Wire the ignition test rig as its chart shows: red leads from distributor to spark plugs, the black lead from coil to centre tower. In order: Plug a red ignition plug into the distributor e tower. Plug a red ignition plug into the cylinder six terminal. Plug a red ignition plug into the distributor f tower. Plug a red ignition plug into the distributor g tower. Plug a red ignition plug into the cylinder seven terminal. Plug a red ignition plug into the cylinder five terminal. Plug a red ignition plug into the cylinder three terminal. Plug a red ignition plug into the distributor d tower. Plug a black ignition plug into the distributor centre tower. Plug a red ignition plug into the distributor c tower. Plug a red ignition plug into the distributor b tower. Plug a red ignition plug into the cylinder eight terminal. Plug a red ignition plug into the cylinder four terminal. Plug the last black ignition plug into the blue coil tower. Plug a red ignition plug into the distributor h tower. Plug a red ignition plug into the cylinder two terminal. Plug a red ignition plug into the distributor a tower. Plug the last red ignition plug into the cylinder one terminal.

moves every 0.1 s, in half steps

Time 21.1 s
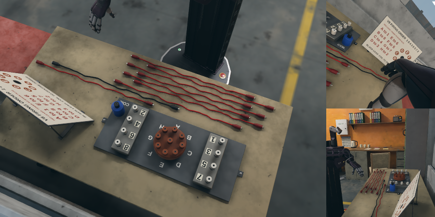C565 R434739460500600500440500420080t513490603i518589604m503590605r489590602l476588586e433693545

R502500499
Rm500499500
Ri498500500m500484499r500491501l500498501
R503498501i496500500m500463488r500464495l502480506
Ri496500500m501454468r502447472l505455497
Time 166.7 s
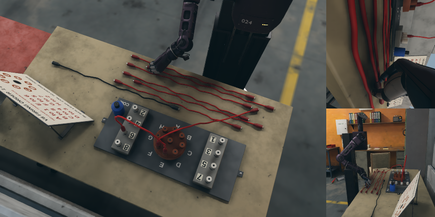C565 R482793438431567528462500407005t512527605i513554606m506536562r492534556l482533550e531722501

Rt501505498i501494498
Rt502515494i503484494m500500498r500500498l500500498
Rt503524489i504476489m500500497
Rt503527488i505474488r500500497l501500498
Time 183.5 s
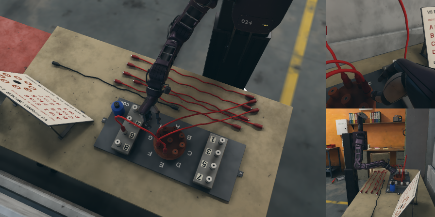C565 R486765355534572440411505455013t513521604i513558605m505536561r491534554l482533547e515743456

R513482549499484503500l500500501
R528486549499482503500l501500501
R542490549499478503500l501500501
R553496544499474503500l500500501
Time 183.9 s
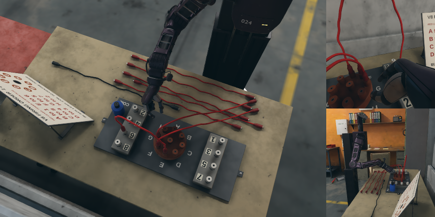C565 R489762365539573444416503446013t513521604i513558605m505536562r491534555l482533548e512739468

R564502539501470504500l500500502
R573508533501468504500
R580512530501464504500
R584516528501462504500
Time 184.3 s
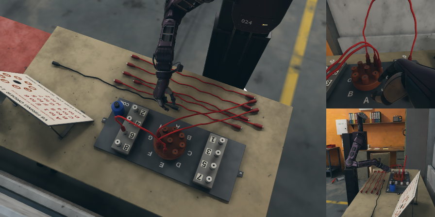C565 R505763375549575455432500427013t513521604i513558605m505536562r491534555l482533550e510733478

R589518525501462504500
R592520523501462504500
R593520520501462504500
R593522517502460506500
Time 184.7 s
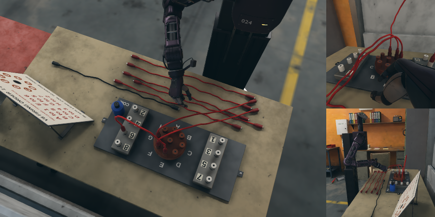C565 R523767380556577469453498412013t513521604i513558605m505536562r491534555l482533550e508730482

R594524514502460506500
R593522513502460506500
R593522513502460506500
R592522511502462506500
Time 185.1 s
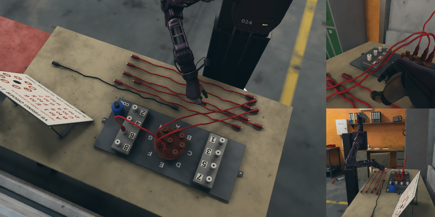C565 R542771385559580486479497402013t513521604i513558605m505536562r491534555l482533550e506731479

R589520508502462506500
R588518506502464506500
R587518507503466505500
R585518505503470505500
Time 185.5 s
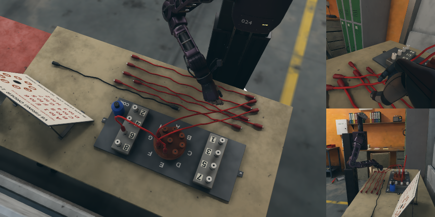C565 R559776387557582501504498400013t513521604i513558605m505536562r491534555l482533550e508736472

R584516504501472504500
R583514502501476504500
R578512501502480503500
R568510500502484503500
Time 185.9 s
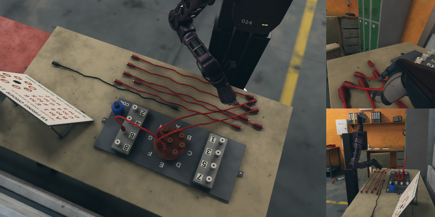C565 R576779389553584511522500402013t513521604i513558605m505536562r491534555l482533550e516741466

R554508498501488502500
R539506498500492500500
R523502499500496500500
hold
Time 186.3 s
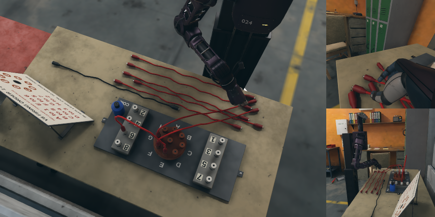C565 R584780389552584515528500404013t513521604i513558605m505536562r491534555l482533550e521743462

R504500499
hold
R502502499
R510506501t500503499i500496499
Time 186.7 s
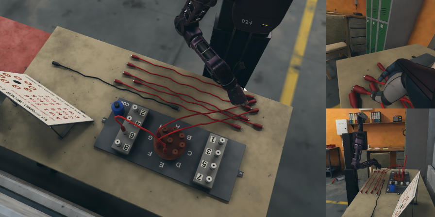C565 R584780389552584515528500404013t513521604i513558605m505536562r491534555l482533550e521744462

R526514502t500510498i501490498m500500498r500500499l501500499
R539524505t500504499i500496499m500501500r501500500l501500500
R546534508t501510497i501491497m500500498r500500498l500500498
R542540505t500496501i499505501m500500501r500500501l500500501
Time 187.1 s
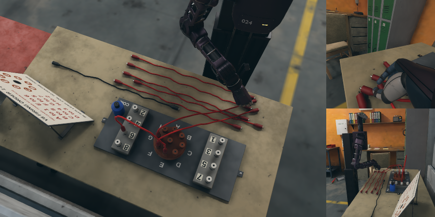C565 R591785390552584515528500404002t513529603i514550604m505537561r492534555l482533549e527745463

R532540505r500500501l500500501
R521534503t499493502
R513526501
R504516499
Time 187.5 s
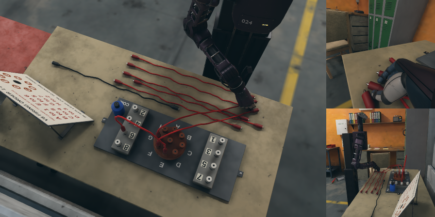C565 R596791391552584515528500404010t513523604i513555605m505537562r492534556l482533550e530745463

hold
hold
hold
hold
hold
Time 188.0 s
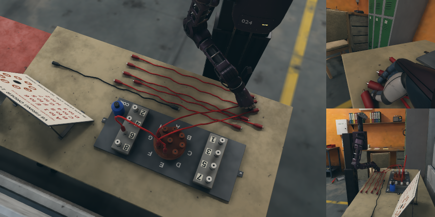C565 R596792391552584515528500404010t513523604i513555605m505537562r492534556l482533550e530745462

R503502501
hold
hold
hold
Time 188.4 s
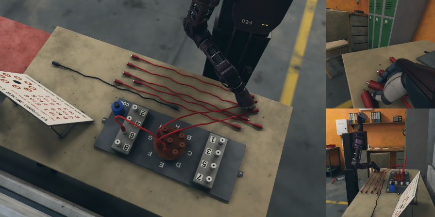C565 R596792392552584515528500404010t513523604i513555605m505537562r492534556l482533550e531745463

Rt500505500i500496500
R502498499
Ri500496500
R502498499t500501500i500499500
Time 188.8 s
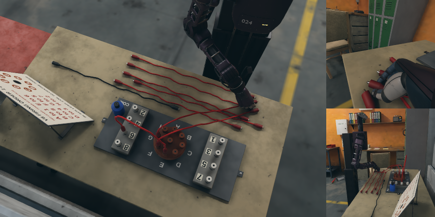C565 R596792392552584515528500404006t513526605i513553606m505537562r492534556l482533550e531745463

R502492499t501510497i502490497m500500499r500500499l500500499
R501482497t502520493i503480492m500500497r500500497l500500498
R496466491496498505500t503525489i505475488l501500498
R492450481491498511500m500500497r500500497l501500498
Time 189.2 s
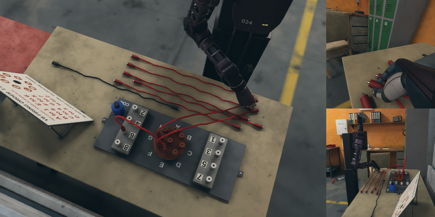C565 R595787391550586514528499404003t513528604i513551605m505537559r492534553l482533548e531745463

R478440457483498518500t503525489m500500497l501500498
R466442434479498526500r500500498l500500498
R453448411476496533500m500500497r500500498l500500498e478512428
R447456399475496541500e474510411
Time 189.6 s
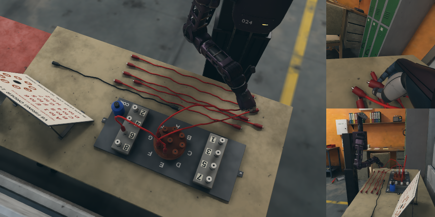C565 R587776376532595501531490406003t513528604i513551605m505537556r492534551l482533546e530747456

R441464393473498547500i505475488m500500498r500500498l500500498e482506408
R441470393475498548500m500500498r500500498e488502410
R443472394477498549500e474492400
R443476394478500551500e475486399
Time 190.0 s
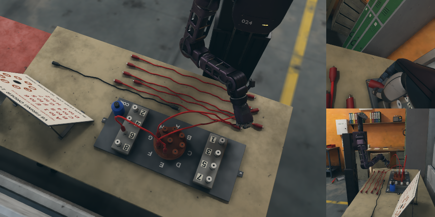C565 R574770354499599484537485408003t513528604i513551605m505537554r492533549l482533544e526747436

R441478393481502554500m500501499r499501499l500501499
R440480396483502554500
R440480396486504555500
R438482397488506554500
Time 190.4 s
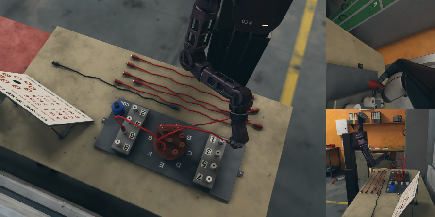C565 R561766332463589473540489409004t513528604i513551605m506538553r491534548l482534543e525743417

R437484395491508554500r500501499l500501499
R435486399492508553500
R436488408494506545500
R442492421496506537500
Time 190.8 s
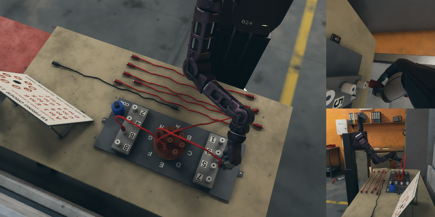C565 R547763311434570472537498407004t513528604i513551605m506538553r491535547l482535543e528736402

R453496440496506527500
R465498458498504518500
R481500479498500508500
hold
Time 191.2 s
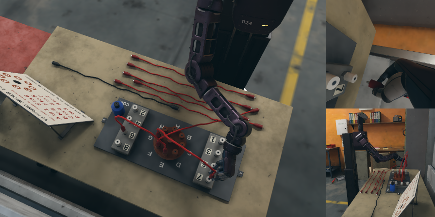C565 R540762303426562472535500406004t513528604i513551605m506538553r491535547l482535543e529731395

hold
R502500503500500500500
hold
R503500501
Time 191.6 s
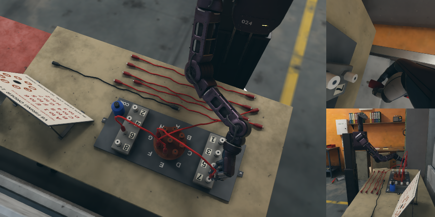C565 R540762304426562472535500407004t513528604i513551605m506538553r491535547l482535543e529731395

hold
hold
hold
R501506502
R501516502499500503500
